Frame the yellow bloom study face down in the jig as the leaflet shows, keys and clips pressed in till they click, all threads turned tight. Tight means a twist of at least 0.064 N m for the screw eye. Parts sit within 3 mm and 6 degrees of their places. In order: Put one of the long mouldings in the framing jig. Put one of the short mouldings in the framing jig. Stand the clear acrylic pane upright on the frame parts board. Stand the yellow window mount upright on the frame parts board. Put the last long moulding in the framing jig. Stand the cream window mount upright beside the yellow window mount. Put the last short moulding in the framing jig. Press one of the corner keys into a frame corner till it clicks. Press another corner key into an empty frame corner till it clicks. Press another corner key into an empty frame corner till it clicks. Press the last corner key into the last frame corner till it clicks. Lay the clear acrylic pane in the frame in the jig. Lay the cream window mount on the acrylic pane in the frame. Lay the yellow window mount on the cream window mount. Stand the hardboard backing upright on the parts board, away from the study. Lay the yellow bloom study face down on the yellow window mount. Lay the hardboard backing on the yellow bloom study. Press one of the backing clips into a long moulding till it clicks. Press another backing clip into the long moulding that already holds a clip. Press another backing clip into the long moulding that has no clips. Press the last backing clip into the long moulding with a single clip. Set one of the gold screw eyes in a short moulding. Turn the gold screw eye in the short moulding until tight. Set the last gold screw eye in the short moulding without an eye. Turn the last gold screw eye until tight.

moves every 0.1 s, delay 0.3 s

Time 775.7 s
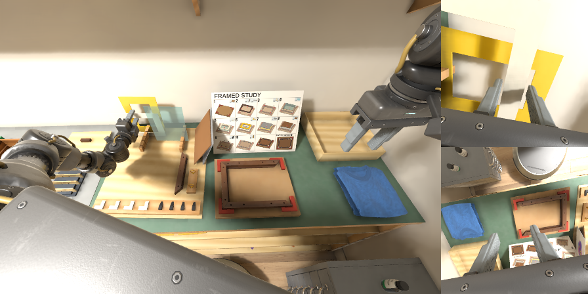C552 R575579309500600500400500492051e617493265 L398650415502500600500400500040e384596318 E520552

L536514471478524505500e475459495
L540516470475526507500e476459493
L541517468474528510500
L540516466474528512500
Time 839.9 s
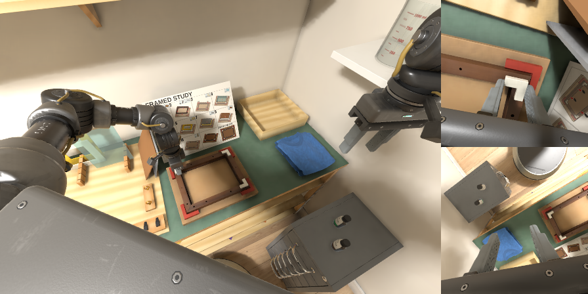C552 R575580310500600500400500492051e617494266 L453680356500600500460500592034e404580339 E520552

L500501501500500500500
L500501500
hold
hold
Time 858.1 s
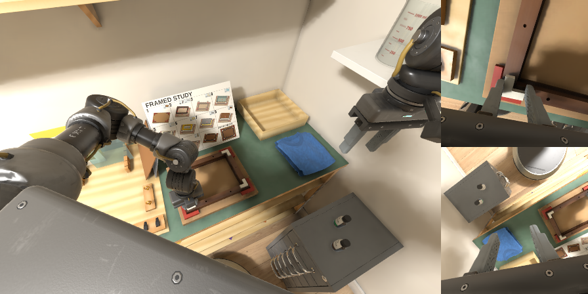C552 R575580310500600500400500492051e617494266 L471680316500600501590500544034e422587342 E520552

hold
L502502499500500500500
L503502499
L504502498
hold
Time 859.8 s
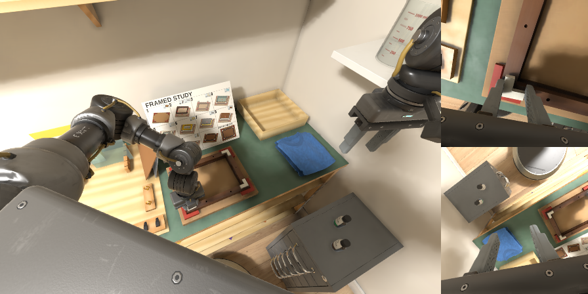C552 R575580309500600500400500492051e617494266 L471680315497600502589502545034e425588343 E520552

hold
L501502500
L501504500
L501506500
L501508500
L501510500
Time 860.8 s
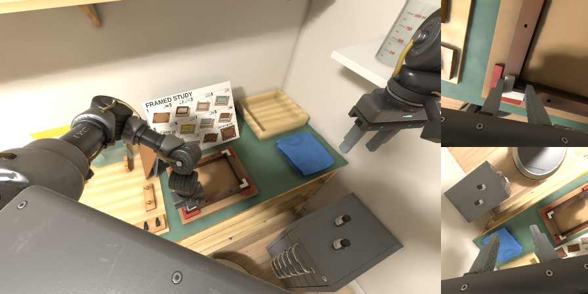C552 R575580310500600500400500492051e617494266 L471681316497600501589502545034e424588343 E520552

L501515500
L500501502500500500500
L501501501
hold
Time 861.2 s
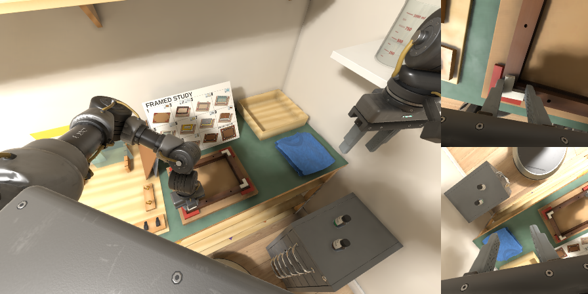C552 R575580310500600500400500492051e617494267 L471681316498600501589501545034e424589343 E520552

hold
hold
hold
hold
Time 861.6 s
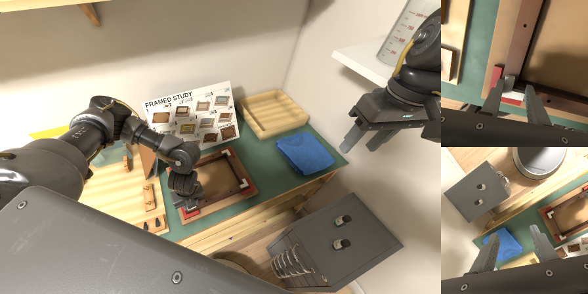C552 R575580309500600500400500492051e617493265 L471681315498600501589501545034e424588342 E520552

L500500501
hold
hold
hold
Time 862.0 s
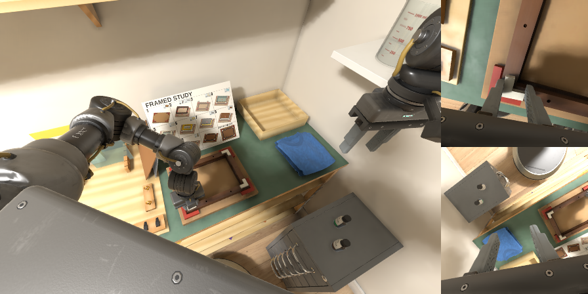C552 R575580310500600500400500492051e617493266 L471681316498600501589501545034e424588342 E520552

hold
L501500500500500500510
L501500500500500500508
hold
hold
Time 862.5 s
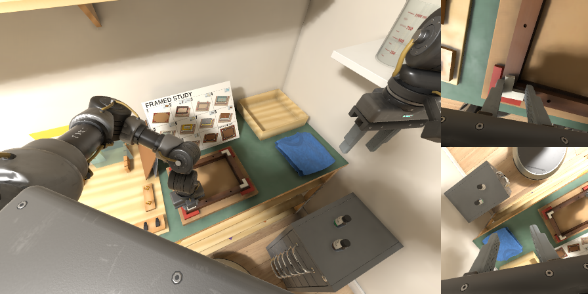C552 R575580310500600500400500492051e617493266 L471681316498600501589501545034e423588342 E520552

hold
hold
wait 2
L500496499
L500491499e506488506
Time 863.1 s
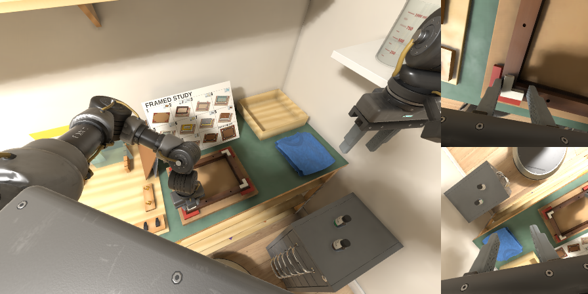C552 R575580309500600500400500492051e617493266 L471681316498600501589501545042e424588342 E520552

L496482502500501501500e505478510
L489475506500503501500e496472509
L476471514499508502500
L463470521498512503478
L455470526497515504500e457458498
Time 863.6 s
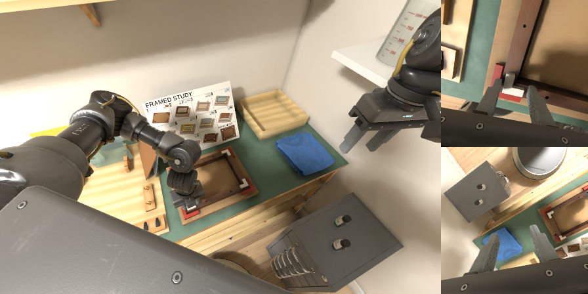C552 R575580309500600500400500492051e617493266 L471678316498600501590502544042e425584344 E520552

L451470528497516505500e457455495
L450471529497515505500e459460489
L450472528496515506500
L449473529496516505500
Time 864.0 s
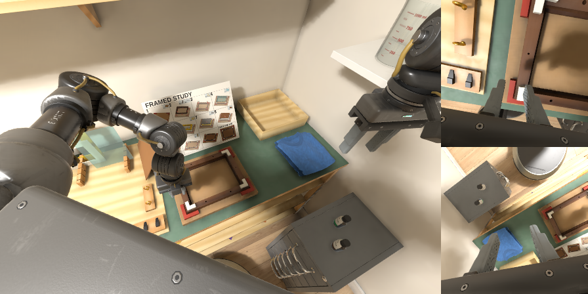C552 R575580309500600500400500492051e617494266 L458666323494600500595506531024e412570345 E520552

L449473529496518503500
L449473529497521500500
L450473529497525497500
L451473528498528495500
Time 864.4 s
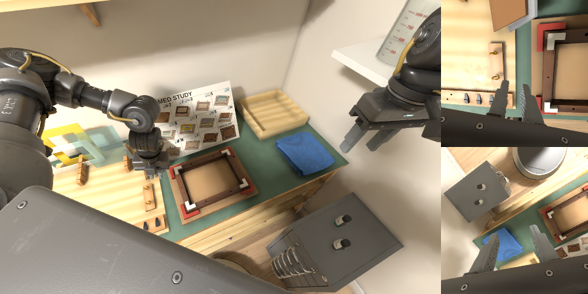C552 R575580309500600500400500492051e617493266 L438654335487599497599513509020e394555339 E520552

L452473527500530493500
L451474526501532492500
L449476525502533492500
L447478525503533493500
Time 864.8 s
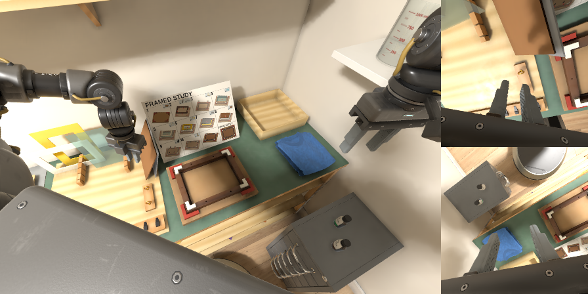C552 R575580309500600500400500492051e617493266 L417643347489599497596509476020e376549325 E520552

L447481526504532494500
L448485528502531497500e495495491
L449489529500529500500
L456498527499525504500
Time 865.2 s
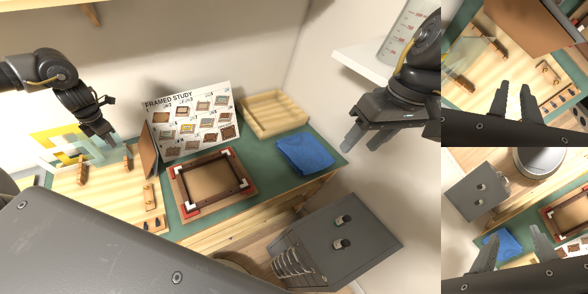C552 R575580310500600500400500492051e617493266 L397633357501600501577500436020e363549309 E520552

L466507521498519506500
L481507513499511505500
hold
L499500500500501501500
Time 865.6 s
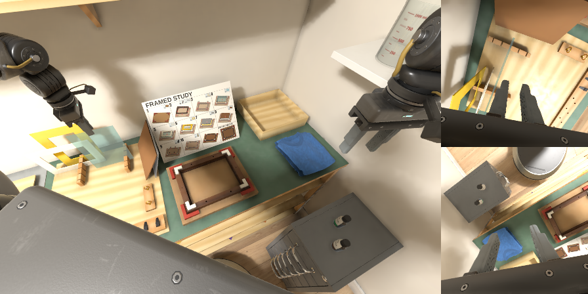C552 R575580310500600500400500492051e617494266 L376629368504600501547499411020e363547310 E520552

hold
L501500500
hold
hold
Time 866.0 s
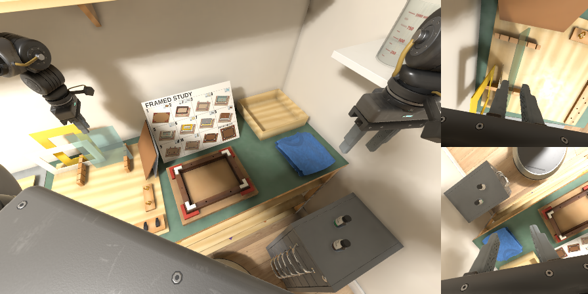C552 R575580309500600500400500492051e617494266 L371630371500600500538500407020e366547313 E520552

hold
hold
L501500500
hold
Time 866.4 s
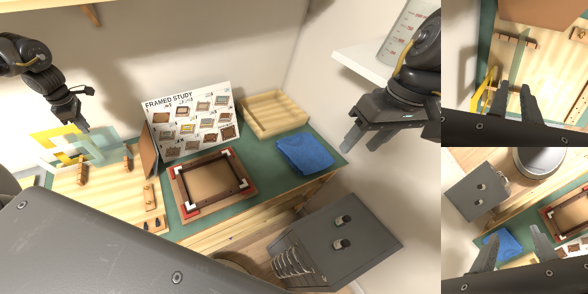C552 R575580309500600500400500492051e617493266 L371631371500600499538500407020e366547313 E520552

hold
hold
hold
L500506501500501500500
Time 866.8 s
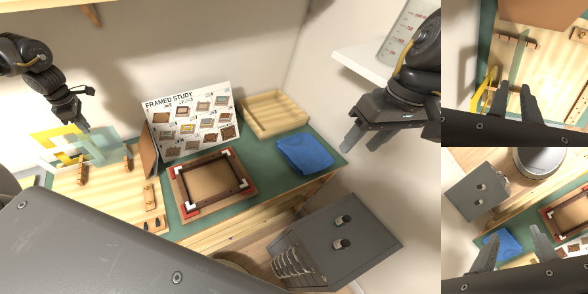C552 R575580310500600500400500492051e617494266 L372631371500600500538500407020e366547314 E520552

L501512502500502500500
L501516502500502500500
L501515501
L500510501
L500504500
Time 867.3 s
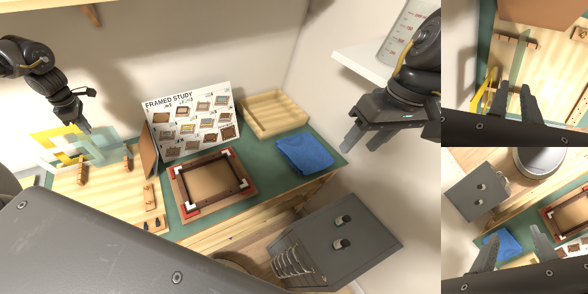C552 R575580310500600500400500492051e617494266 L372633372500600499537500407020e366547315 E520552

L500500500501500500500
L500499499501500500480
hold
hold
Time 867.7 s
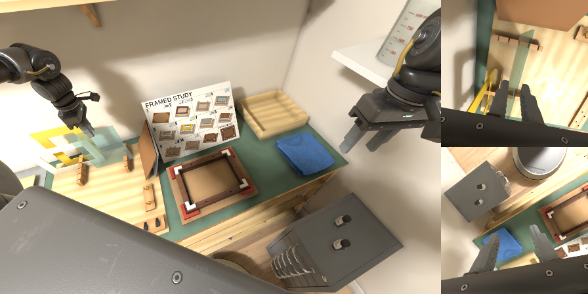C552 R575580309500600500400500492051e617494266 L372637372500600499536499407020e367549315 E520552

hold
hold
hold
hold
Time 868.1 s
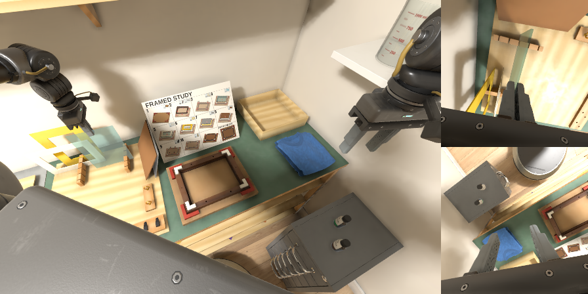C552 R575580309500600500400500492051e617494266 L372637372500600500536500407003e367549315 E520552

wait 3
L500495499
L500490499
L500481499500499500500
L501475497500498500500
L506473493502496501500
L512477488503494503500
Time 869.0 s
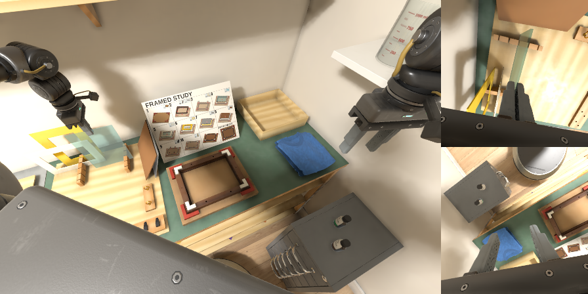C552 R575580309500600500400500492051e617494266 L372636372500600500536500407003e366548314 E520552

Re500500500 L522482481505491504500e488494481
L531486476507488505500e489491481
L540488472507486506500e495485489
L545488470506484507500e505477503
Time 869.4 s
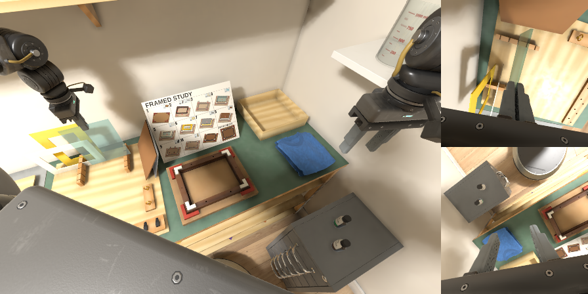C552 R575580309500600500400500492051e617494266 L374626369498600503541503409003e363547310 E520552

L547488471504481506500e515470516
L548487472501479506500e526464528
L549486473498479505500e536462536
L550486474497478504500e543463538
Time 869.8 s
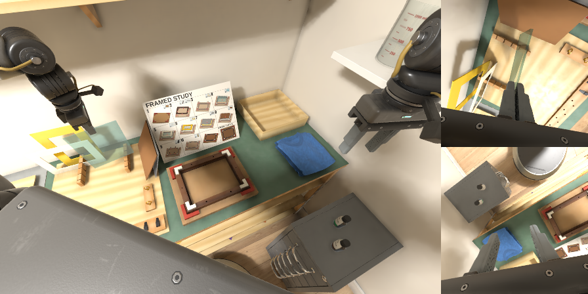C552 R575580310500600500400500492051e617494266 L389621359488599511556516419003e361541306 E520552

L550485474496478502500e545466534
L550483474495479501500e545469529
L549483475495481500500e541474523
L547484478495483499500e538479518
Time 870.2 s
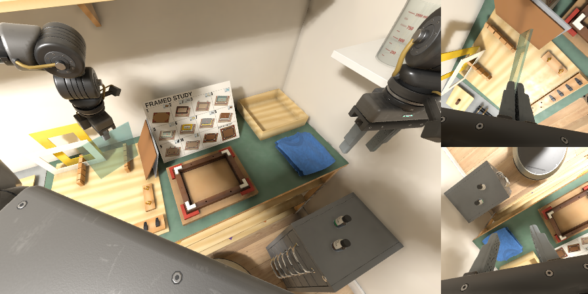C552 R575580309500600500400500492051e617493266 L408615348478597506576521438003e374526319 E520552

L546488485496484497500e533485515
L546493493497485496500e529490514
L548500503499485493500e525498514
L552506510500484490500e521505514
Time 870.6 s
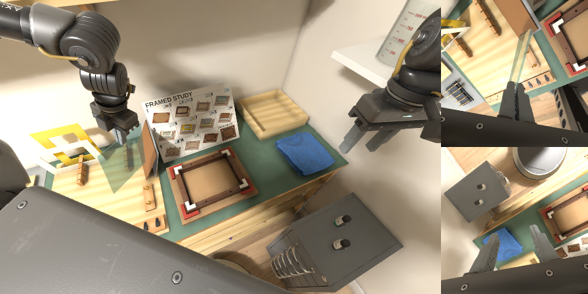C552 R575580309500600500400500492051e617494266 L427609338477597495590519460003e390515328 E520552

L555511516502482488500e517510514
L557514518503481486500e516514514
L558516519505480485500
L558517518505480485500
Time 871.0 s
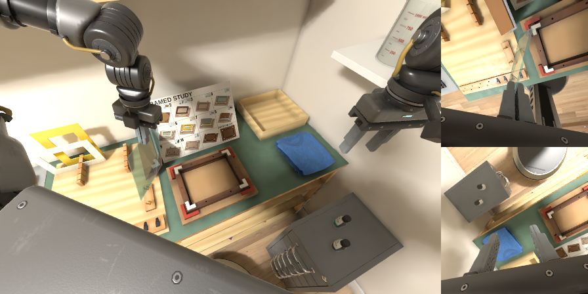C552 R575580309500600500400500492051e617494266 L446608338487599489597510480003e401514334 E520552

L559519518505480485500
L559520517505480485500
L556520515504481486500
L551520514504482487500e521523513
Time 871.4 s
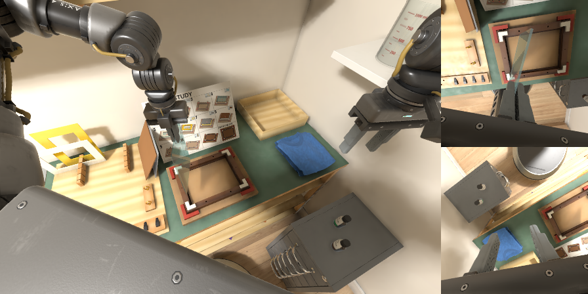C552 R575580309500600500400500492051e617494266 L468614345508599494599492507003e407520339 E520552

L539522510503487489500e518521510
L526522506502491492500e514522508
L514515503
L506506502501498498500
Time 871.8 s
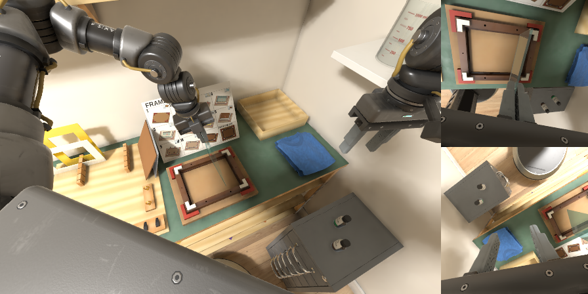C552 R575580309500600500400500492051e617493266 L492623352528596507589471534003e417531346 E520552

hold
L500500499
hold
L500501500
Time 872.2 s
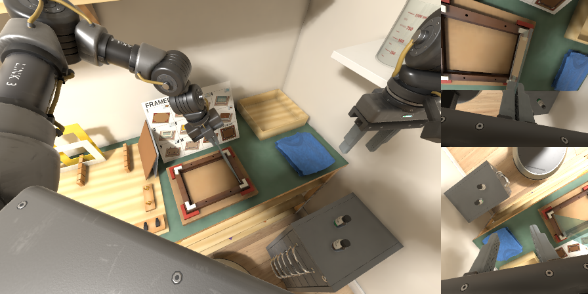C552 R575580309500600500400500492051e617494266 L497629354533594510586466539003e419535347 E520552

L500502500500501500500
L500504500
L500505500500501500500
L500505500
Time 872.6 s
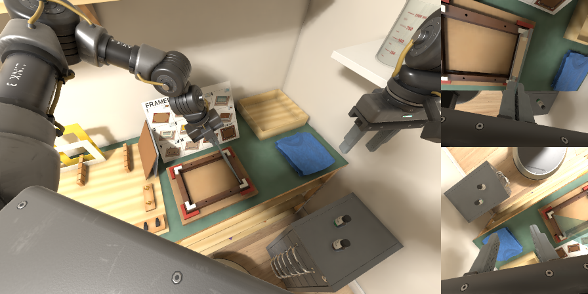C552 R575580309500600500400500492051e617494266 L497629354533594510586466539003e419535348 E520552

L499503501
L499501502
L500501501501500500500
L502501498503499501500
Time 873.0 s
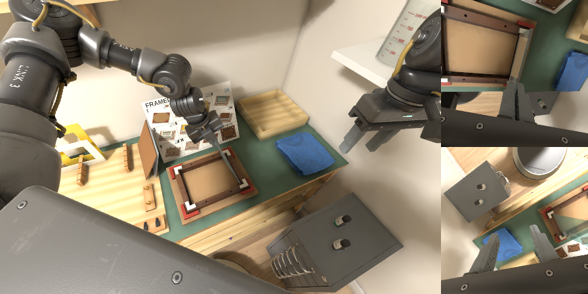C552 R575580309500600500400500492051e617494266 L497631354533594509586466538003e420537348 E520552

L503502496504499501500
L503501496503498501500
L502502498503499501500
L501504499
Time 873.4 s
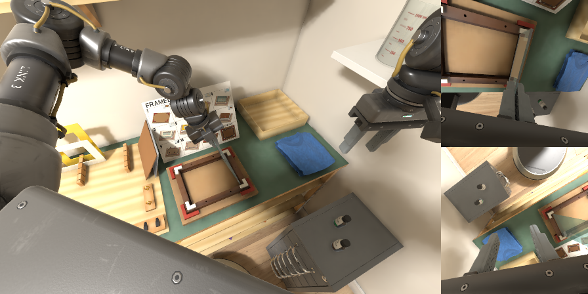C552 R575580309500600500400500492051e617494266 L497632354532594510586466538003e420537348 E520552

L501505500
L500506500
L500506500
L500506500
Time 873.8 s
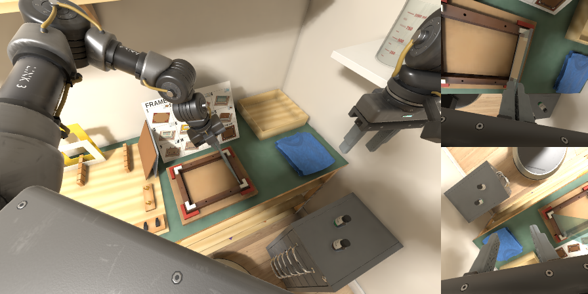C552 R575580310500600500400500492051e617494266 L498633352531594513586466537003e422538349 E520552

L501505500
L500499500500500500500
L500499501
hold
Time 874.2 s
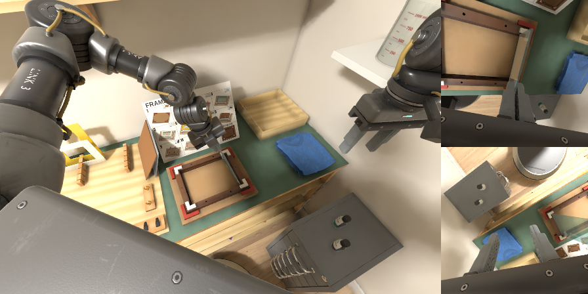C552 R575580310500600500400500492051e617494266 L498635352531594513586466537003e423539349 E520552

hold
hold
hold
L500500500500500500540
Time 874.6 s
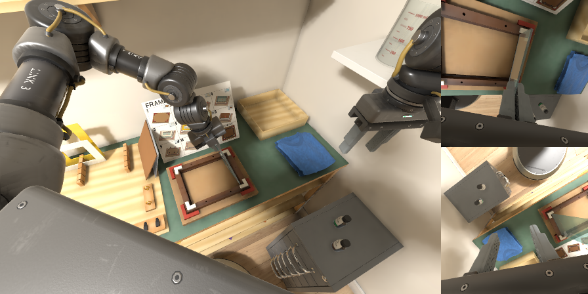C552 R575580309500600500400500492051e617494266 L498635352531594513586466537003e423539349 E520552

L500500500500500500540
L500500500500500500540
L500500500500500500540
L500500500500500500529
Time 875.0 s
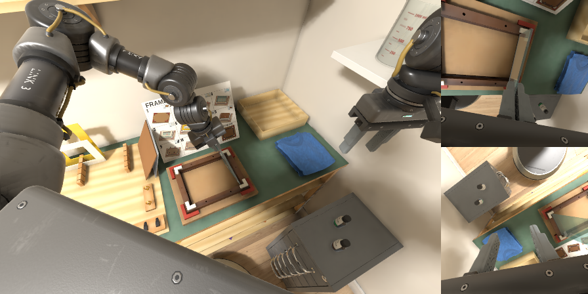C552 R575580309500600500400500492051e617494266 L498635352531594513586466537003e423539349 E520552

hold
hold
hold
L499501499
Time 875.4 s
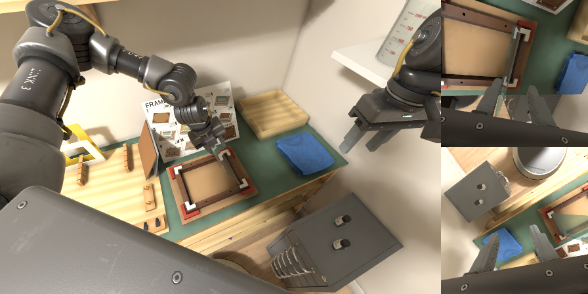C552 R575580309500600500400500492051e617494266 L498635352531594513586466537043e423539349 E520552

L495503497
L488508494
L479514491
L473520489
L471524488
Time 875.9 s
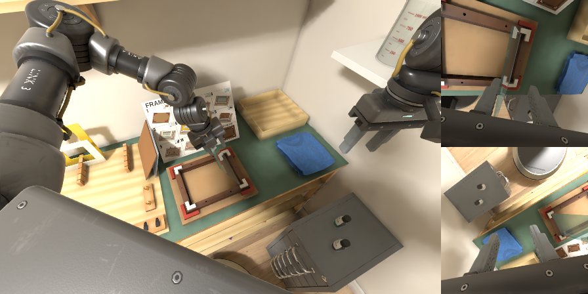C552 R575580309500600500400500492051e617494266 L497635352531594513586466537046e422540349 E520552

L472527487
L473529488
L476531489e474530490
L478532490e475531489
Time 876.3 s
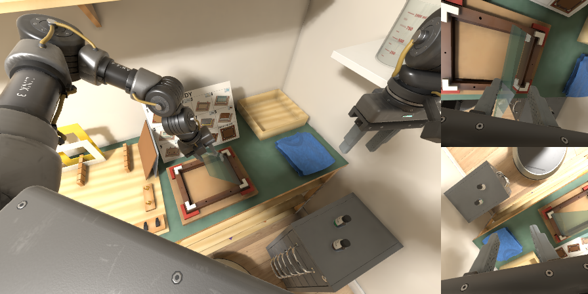C552 R575580309500600500400500492051e617494266 L488643348531594513586466537046e414546347 E520552

L480534491
L482536492
L485536494
L489533495
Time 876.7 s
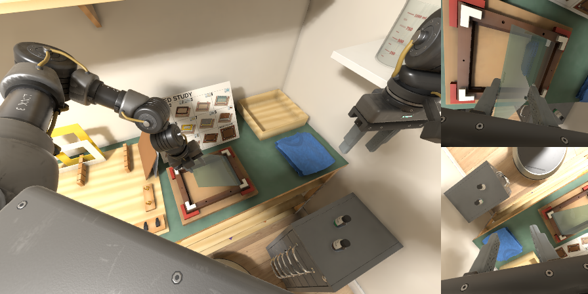C552 R575580310500600500400500492051e617494266 L478655343531594513586466537046e403557344 E520552

L492528496
L494523497
L494517497
L494510497
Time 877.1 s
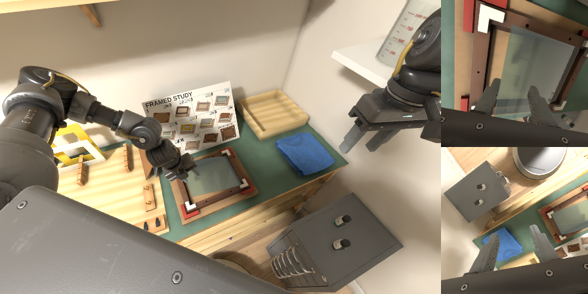C552 R575580309500600500400500492051e617494266 L472670340531594513586466537046e399568340 E520552

L493505497
L493502496
L493500497
hold
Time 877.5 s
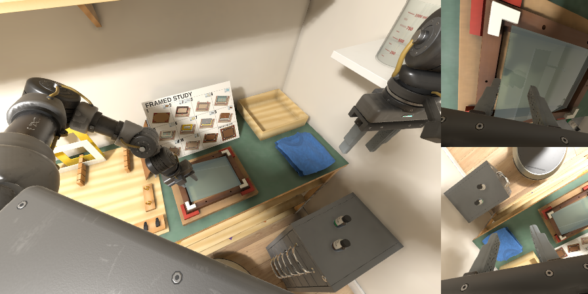C552 R575580309500600500400500492051e617494266 L469677339531594513586466537046e397573338 E520552

hold
hold
L500495499
L499490500
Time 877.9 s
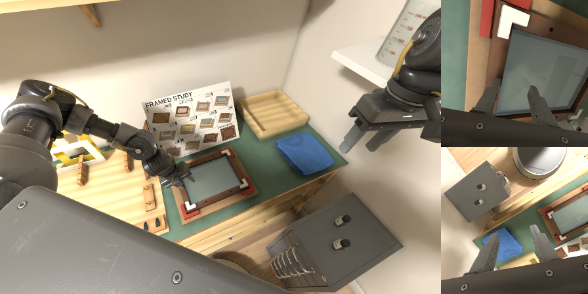C552 R575580310500600500400500492051e617494266 L466678338531594513586466537046e395573336 E520552

L495483500500501500500
L488479502500504501500
L474477504499509502500
L459480507499514503475
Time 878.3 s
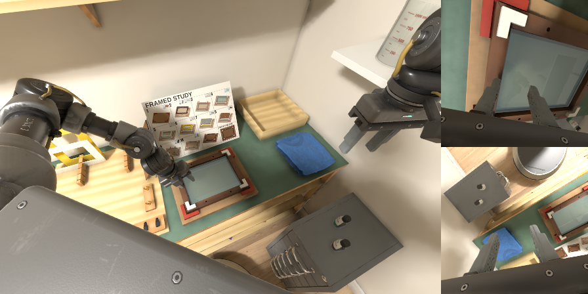C552 R575580309500600500400500492051e617494266 L466675338531594513586466537046e394572336 E520552

L447483508499518504500e461480473
L441486510499521505500e464485471
L439486511499522506500
L438486511500522506500
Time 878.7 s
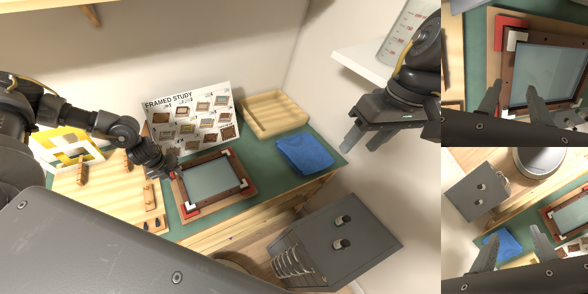C552 R575580309500600500400500492051e617494266 L454667340530595508592469525033e385564332 E520552

L440486511500521505500
L439486511500521505500
L438485511501521506500
L437485511501522506500
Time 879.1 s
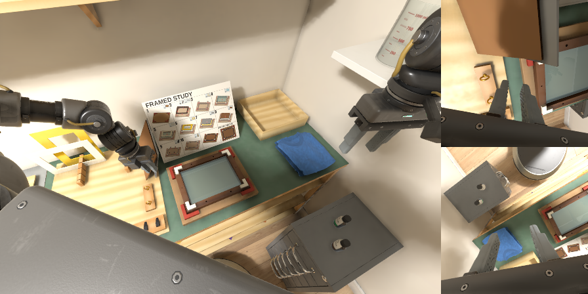C552 R575580309500600500400500492051e617494266 L429661344524597500597476496021e371558320 E520552

L438486512502522506500
L438486513502522506500
L438486513503521506500
L438486513503521505500
